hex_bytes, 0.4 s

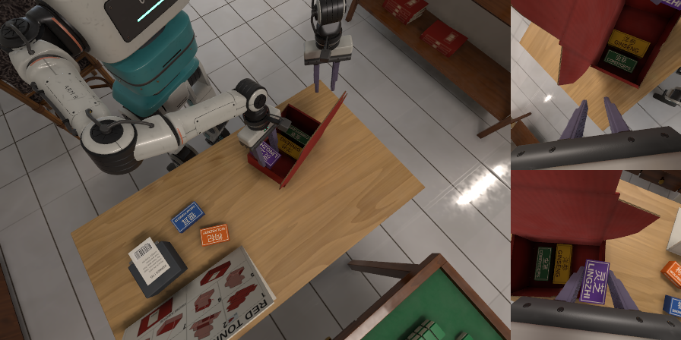R 36 712 299, 20 96 -18, -66 -1 -75, 54. L 228 667 531, 20 97 -11, -98 21 4, 40. Base. Camera 1600, -1 94 33, 100 1 0

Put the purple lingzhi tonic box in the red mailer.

89D62BA888467FA7239A785C6727F77C17A2B81B09800800800
